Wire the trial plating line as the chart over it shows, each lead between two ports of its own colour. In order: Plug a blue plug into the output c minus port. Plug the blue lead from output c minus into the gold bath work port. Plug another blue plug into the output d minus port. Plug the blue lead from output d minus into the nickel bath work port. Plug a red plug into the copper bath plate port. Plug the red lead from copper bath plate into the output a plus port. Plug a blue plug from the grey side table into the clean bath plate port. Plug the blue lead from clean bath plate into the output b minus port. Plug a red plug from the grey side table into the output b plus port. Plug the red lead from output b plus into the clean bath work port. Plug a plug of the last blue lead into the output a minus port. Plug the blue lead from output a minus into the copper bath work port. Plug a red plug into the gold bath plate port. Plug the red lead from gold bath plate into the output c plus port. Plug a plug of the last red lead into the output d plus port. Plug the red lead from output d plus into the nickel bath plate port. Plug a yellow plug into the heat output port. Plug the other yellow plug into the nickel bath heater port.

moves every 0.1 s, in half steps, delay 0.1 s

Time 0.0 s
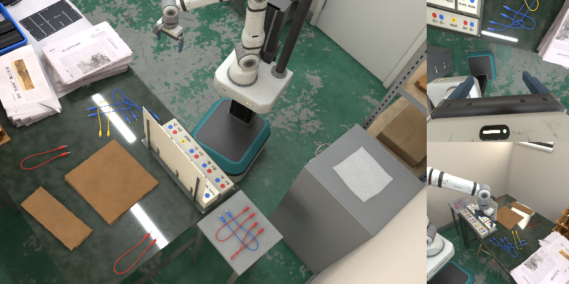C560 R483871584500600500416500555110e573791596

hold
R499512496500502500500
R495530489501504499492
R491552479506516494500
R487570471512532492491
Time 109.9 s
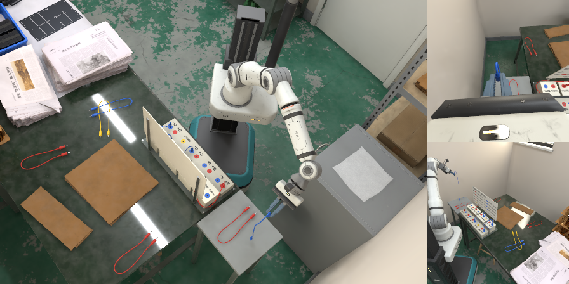C560 R589876381444567451434500575011e593820497

R519516465
R514512477497502503500
R507504490
hold
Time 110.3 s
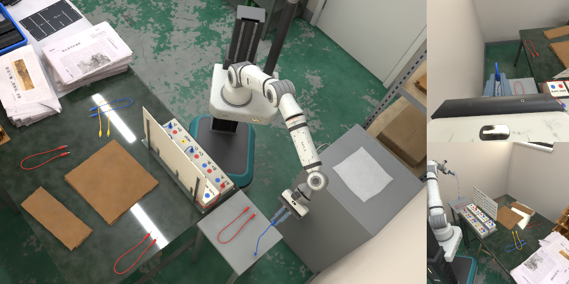C560 R592879376440564451436500577011e597827492

R500498500500500500500
hold
R500498500
hold
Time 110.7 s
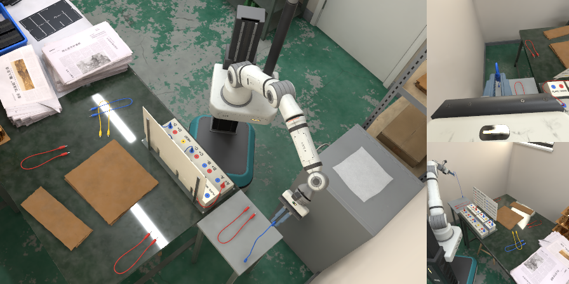C560 R592879376441564451436500577011e597828492

hold
hold
hold
hold
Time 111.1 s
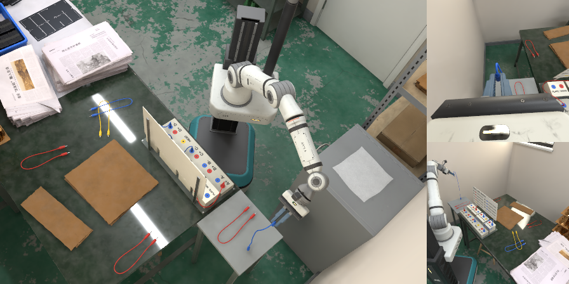C560 R592879376440564451436500577011e597828492

hold
hold
hold
hold
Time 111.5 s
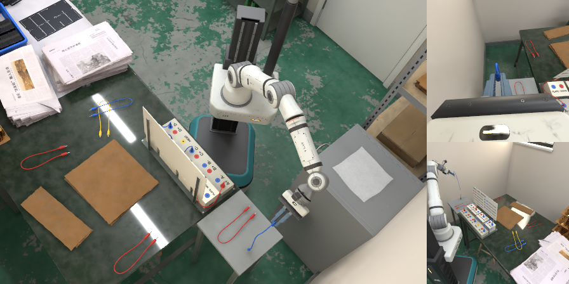C560 R592879376441564451436500577011e597828492

hold
hold
hold
hold
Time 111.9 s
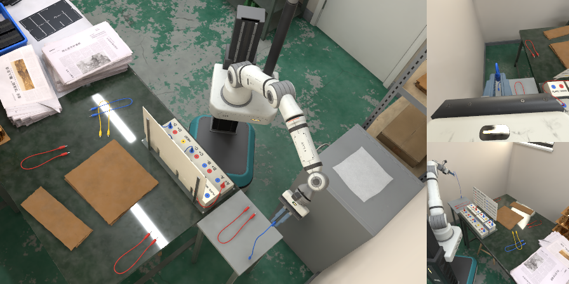C560 R592879376441564451436500577011e597828492

hold
hold
hold
hold
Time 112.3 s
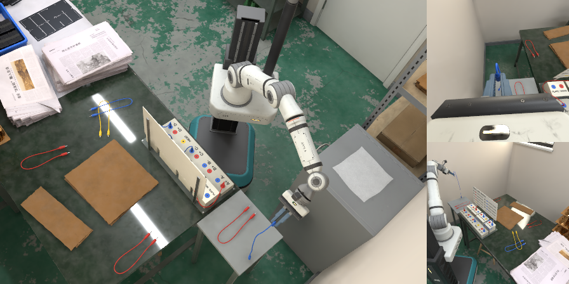C560 R592879376441564451436500577011e597828492

hold
hold
hold
hold
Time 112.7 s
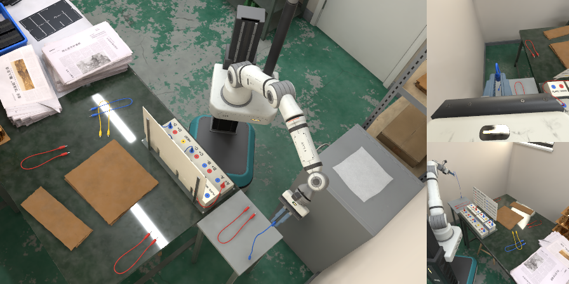C560 R592879376441564451436500577011e597828492

hold
hold
hold
hold
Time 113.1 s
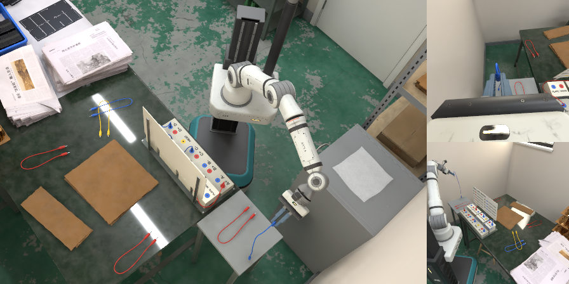C560 R592879376441564451436500577011e597828492

hold
hold
R486500517
R469502536
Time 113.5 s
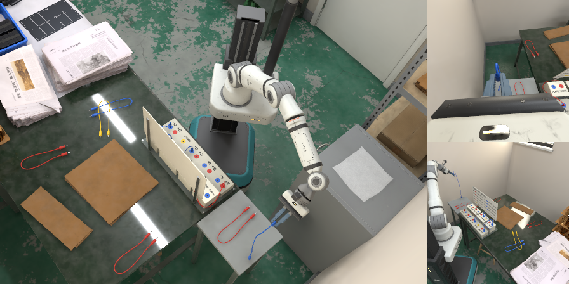C560 R592879376440564451436500577011e596826492

R445506560
R431512578
R421520587
R421526592
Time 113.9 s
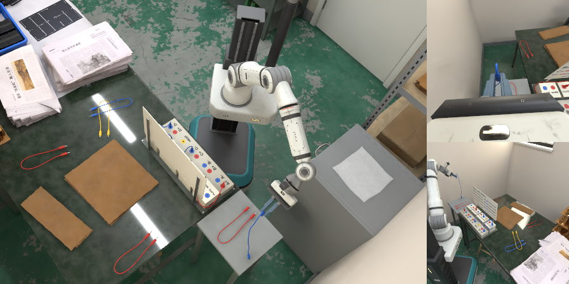C560 R579881391441563450436500577011e589813504

R421536592
R424544591
R426554588
R428562583
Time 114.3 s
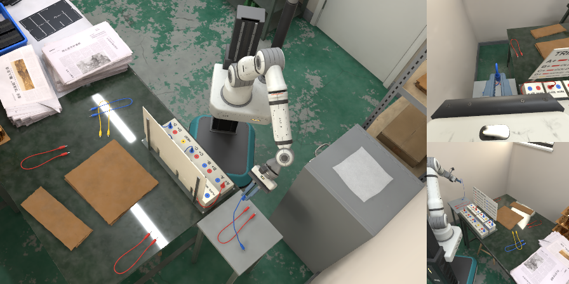C560 R562890409441563450436500577011e581804516

R431570578
R434576573
R437586564
R440594553
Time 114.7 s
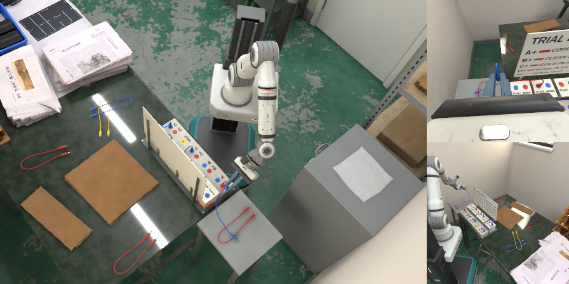C560 R549906424441563451436500577011e576802519

R444602543
R446606537
R456608527
R468604518
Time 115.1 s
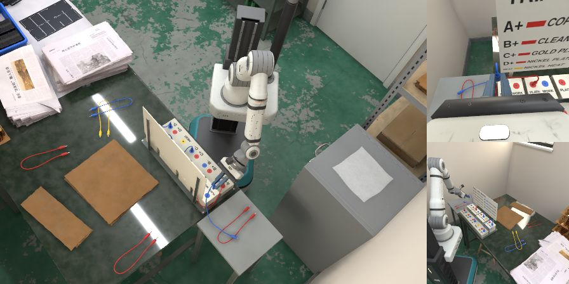C560 R538927431440564451436500577011e572809507

R484584509
R493558504
R499530502
hold
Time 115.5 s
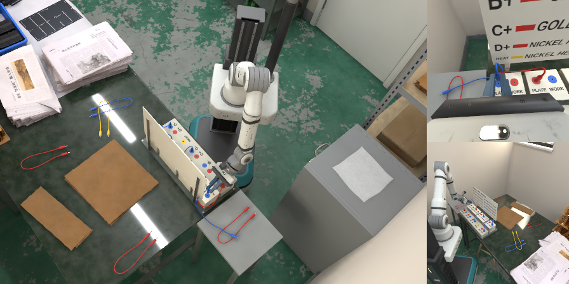C560 R535941433440564451436500577011e571817497

hold
hold
hold
R501510498
R503518497
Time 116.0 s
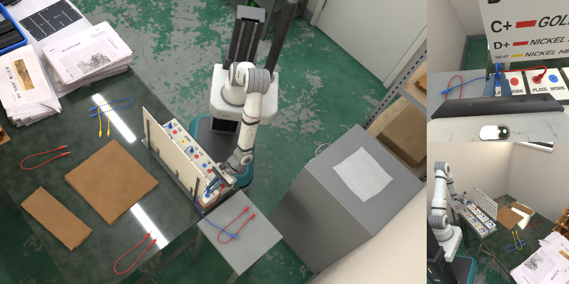C560 R535941433440564451436500577011e571817497

R504520499
R502514499
R501510502
R498510501
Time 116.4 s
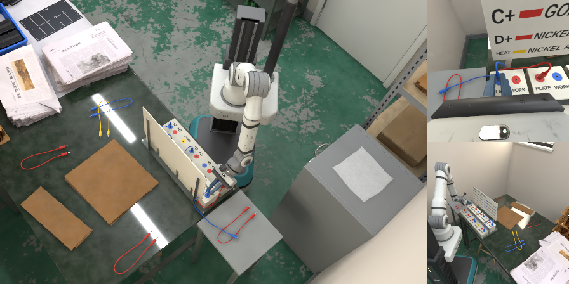C560 R536944432440564451436500577011e571820494

R500512500
R500512500
R500514500
R500516500501500498500
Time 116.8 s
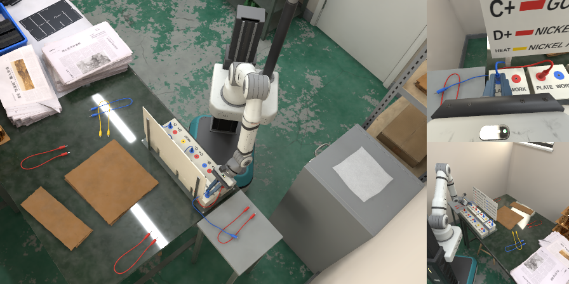C560 R536946432440563451437500577011e571821493

R500520500
R502522499
R502522499
hold
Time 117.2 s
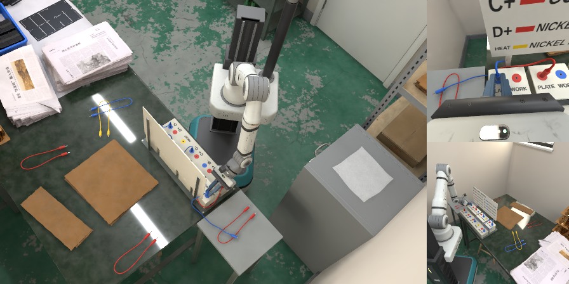C560 R535948432439562451437500578011e571823491

R502508501
R502502501
R502498501
hold
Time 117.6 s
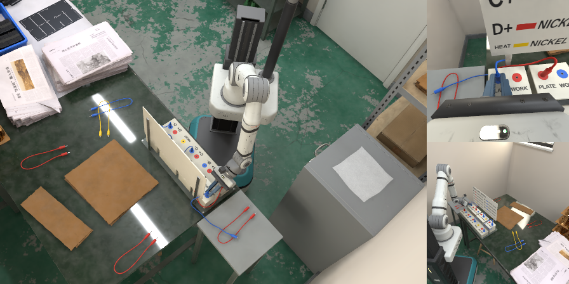C560 R535949432440563451437500577011e571823491

R502496501
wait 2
R502498499500500500514
R502496499
R510480505
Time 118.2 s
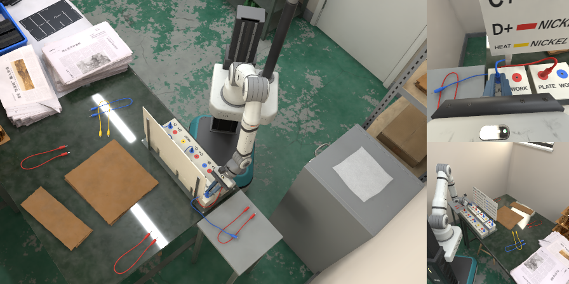C560 R535949432440564452437500577011e571823492

R518456513
R530428523503504495500
R537416527507512490500
R549430519513522482500
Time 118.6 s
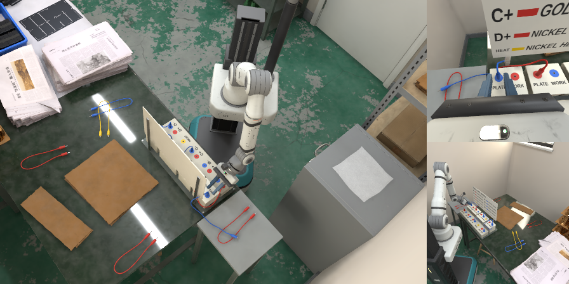C560 R540938435441566453438500579025e574812503

R563458509517530474500
R575486493521534465500
R578504481519538459500
R568520461518540455500
